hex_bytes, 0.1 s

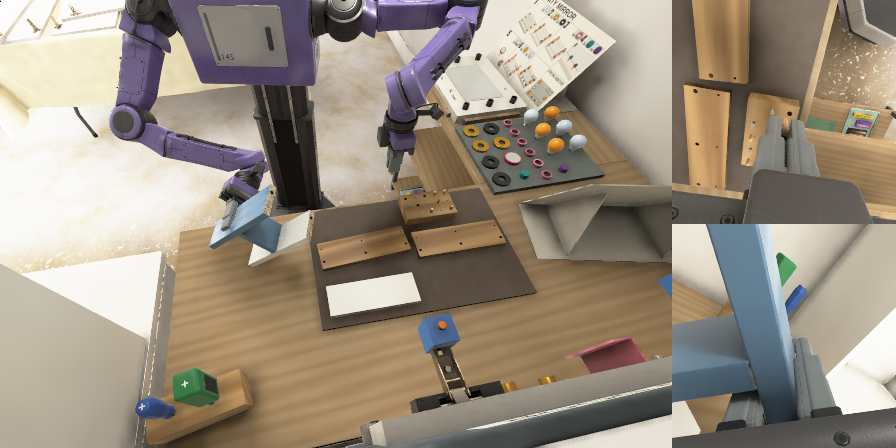R -257 629 417, -8 0 -100, -67 -74 6, 20. L 134 583 571, 1 100 0, -17 1 99, 6. Base. Camera 799, -1 83 56, 100 2 0

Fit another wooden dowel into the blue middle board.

7F77DC8007FC80391CFFF9337D077B800800800FFF800800800
